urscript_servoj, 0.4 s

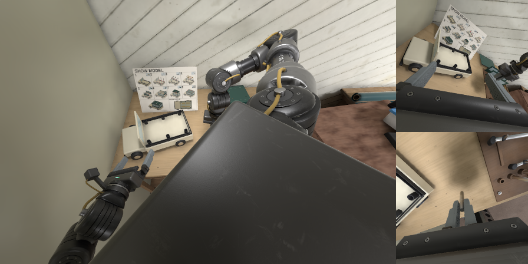R joints 66 77 -95 136 -73 -23 25, 274 -422 188, -1 1 -100, -87 -50 0, 11. L joints 22 19 -58 134 -21 -58 -112, 385 -68 317, 52 -77 -38, -68 -64 36, 110. Torso joints 925. Base. Head -52 57. Camera 93 -55 787, 33 -42 -84, -79 -62 0
servoj([1.1477, 1.3479, -1.6511, 2.3710, -1.2771, -0.4066, 0.4415]) # right
rq_move(230) # right
servoj([0.3785, 0.3337, -1.0054, 2.3427, -0.3738, -1.0079, -1.9632]) # left
rq_move(0) # left
set_torso([0.925])
set_base([0.000, 0.000, 0.0000])
set_head([-0.9076, 1.0026])

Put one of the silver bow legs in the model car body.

servoj([1.4334, 1.0883, -1.8329, 2.1956, -1.2915, -0.2705, 0.6870]) # right
rq_move(255) # right
servoj([0.3732, 0.3344, -1.0024, 2.3424, -0.3727, -1.0043, -1.9688]) # left
set_torso([0.926])
set_base([0.000, 0.000, -0.0003])
set_head([-0.9059, 1.0024])
